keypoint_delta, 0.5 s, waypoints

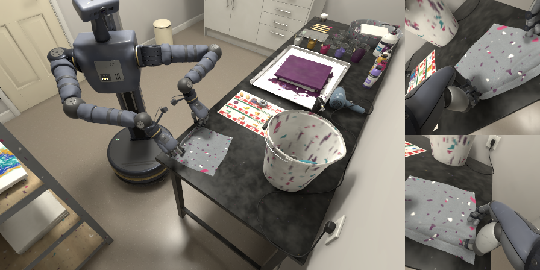R -116 852 652, 26 95 16, 73 -9 -67, 38, tips 14 19 125, 25 74 127, 7 72 126, -10 40 66, -21 39 60. L -21 848 817, -5 100 4, -78 -7 62, 0, tips 15 -39 124, 21 -48 125, 4 -48 126, -13 -47 122, -28 -49 109. Camera 898, 0 75 66, 100 0 0

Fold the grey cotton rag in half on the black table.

R492507493501495516511496505t501497500i499504499m500505499r500500500l500500500 L500500500t502486495i499509497m501504497r500500500l500500500
